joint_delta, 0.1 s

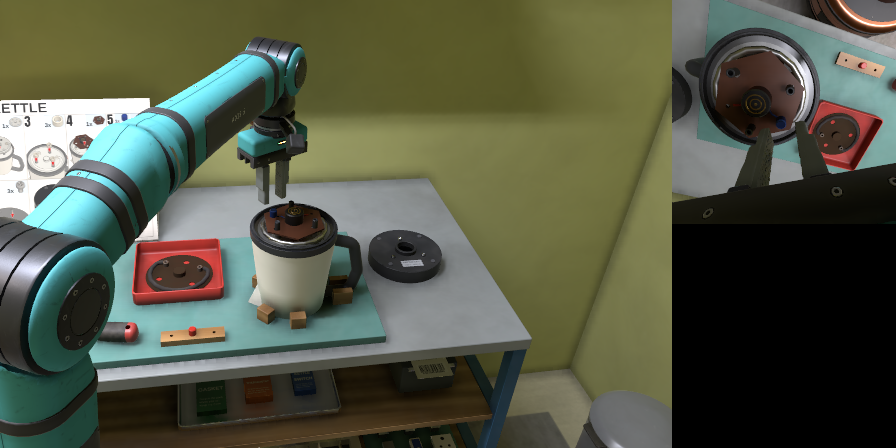R joints 54 1 90 0 89 -60, 418 -486 244, 0 0 -100, -11 99 0, 25. Base. Camera -412 10 811, 67 -51 -54, -57 -82 7

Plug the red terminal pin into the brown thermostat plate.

R485471525500505535500 B500500500
